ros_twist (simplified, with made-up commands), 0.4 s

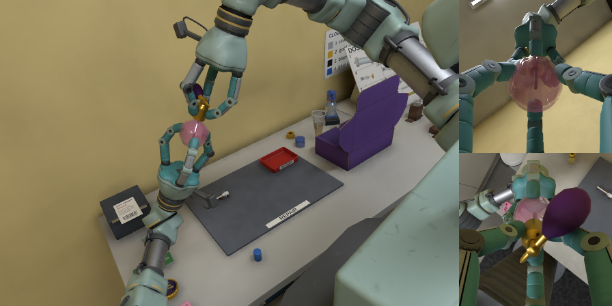R 487 -15 407, 26 39 -88, -5 -91 -41, 18, tips 0 -20 147, 13 10 146, -13 7 146. L 504 11 353, -27 -40 88, -3 -91 -42, 43, tips 0 29 146, 26 -14 146, -25 -15 146. Base. Camera 20 278 668, 67 -48 -56, -65 -75 -14

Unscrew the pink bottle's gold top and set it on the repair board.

right_twist: {linear: {x: 0.003, y: 0.000, z: 0.004}, angular: {x: -0.54, y: -0.80, z: 1.72}}
right_gripper: {position: 0.003}
right_thumb: {thumb_x: 0.000, thumb_y: 0.000, thumb_z: 0.000}
right_index: {index_x: 0.000, index_y: 0.000, index_z: 0.000}
right_middle: {middle_x: 0.000, middle_y: 0.000, middle_z: 0.000}
left_twist: {linear: {x: -0.001, y: 0.001, z: 0.000}, angular: {x: 0.55, y: 0.80, z: -1.74}}
left_gripper: {position: 0.028}
left_thumb: {thumb_x: 0.000, thumb_y: 0.000, thumb_z: 0.000}
left_index: {index_x: 0.000, index_y: 0.000, index_z: 0.000}
left_middle: {middle_x: 0.000, middle_y: 0.000, middle_z: 0.000}
cmd_vel: {linear: {x: 0.000, y: 0.000}, angular: {z: 0.000}}
